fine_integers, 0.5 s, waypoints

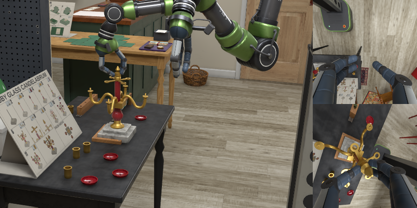R 668 -10 1016, -31 -17 -94, -82 -45 35, 16, tips 0 -17 143, 12 16 146, -12 17 146. L 342 524 1186, 1 -3 -100, 9 100 -3, 34, tips 0 26 146, 12 -25 146, -12 -25 147. Base. Camera 170 1725 1491, 18 -93 -32, -98 -20 3
66789,-1001,101645,24217,-14402,-2582,1636,0,-1670,14314,1151,1608,14617,-1152,1743,14631,34209,52423,118596,1399,31236,-441,3402,0,2593,14556,1151,-2523,14650,-1152,-2515,14670,0,0,0

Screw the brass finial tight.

66686,-989,101655,26537,-8645,-1713,2255,0,-2049,14352,1152,1994,14643,-1151,2110,14658,34270,52409,118591,1401,31239,-428,3415,0,2615,14561,1152,-2565,14659,-1151,-2597,14660,13,-5,1
